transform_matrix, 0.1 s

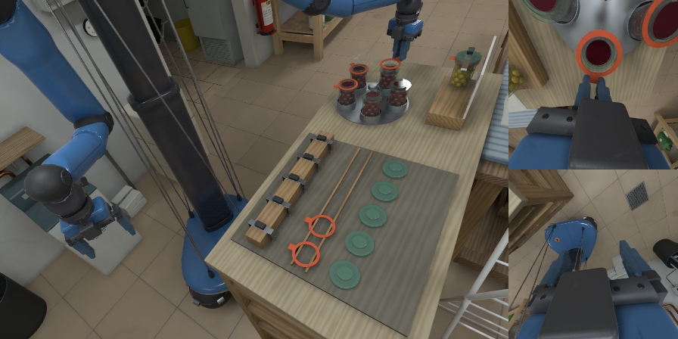R 315 -287 135, 0 0 -100, 0 -100 0, 94. L 225 796 125, 0 0 -100, -99 -11 0, 15. Base. Camera 871 -75 719, -65 23 -73, 51 84 -19
right matrix: 1.000 -0.001 0.002 0.315 -0.001 -1.000 0.000 -0.287 0.002 0.000 -1.000 0.135; gripper: 0.094
left matrix: 0.114 -0.994 -0.002 0.225 -0.994 -0.114 -0.002 0.796 0.002 0.002 -1.000 0.125; gripper: 0.015
base: 0.000 0.000 0.000

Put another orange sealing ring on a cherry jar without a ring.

right matrix: 1.000 -0.001 0.002 0.315 -0.001 -1.000 0.000 -0.288 0.002 0.000 -1.000 0.135
left matrix: 0.114 -0.993 -0.002 0.225 -0.993 -0.114 -0.002 0.796 0.002 0.002 -1.000 0.116; gripper: 0.000
